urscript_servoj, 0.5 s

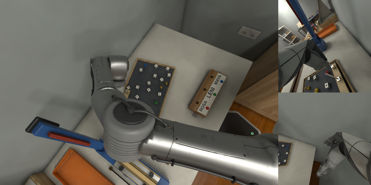R joints 108 49 -65 88 -100 92 -118, 624 -40 461, 0 0 -100, 100 0 0, 104, tips 9 -10 133, 25 112 135, 7 113 135, -11 113 131. L joints 89 61 -115 69 -90 92 -37, 606 481 97, -4 7 -100, 50 -86 -8, 0, tips 17 -42 134, 17 -59 136, 7 -47 77, -11 -44 69. Torso joints 709. Camera 331 442 778, 34 -12 -93, -63 -77 -13
servoj([1.8783, 0.8495, -1.1307, 1.5287, -1.7449, 1.6068, -2.0638]) # right
rq_move(0) # right
set_thumb([0.009, -0.010, 0.133]) # right
set_index([0.025, 0.112, 0.135]) # right
set_middle([0.007, 0.113, 0.135]) # right
set_ring([-0.011, 0.113, 0.131]) # right
servoj([1.5611, 1.0573, -2.0089, 1.2108, -1.5770, 1.6105, -0.6409]) # left
rq_move(255) # left
set_thumb([0.017, -0.042, 0.134]) # left
set_index([0.017, -0.059, 0.136]) # left
set_middle([0.007, -0.047, 0.077]) # left
set_ring([-0.011, -0.044, 0.069]) # left
set_torso([0.709])

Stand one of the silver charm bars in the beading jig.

servoj([1.8781, 0.8494, -1.1308, 1.5279, -1.7451, 1.6065, -2.0645]) # right
servoj([1.6365, 1.0959, -1.9785, 1.3615, -1.4813, 1.7443, -0.4391]) # left
set_thumb([0.017, -0.045, 0.134]) # left
set_index([0.018, -0.057, 0.135]) # left
set_middle([0.007, -0.047, 0.078]) # left
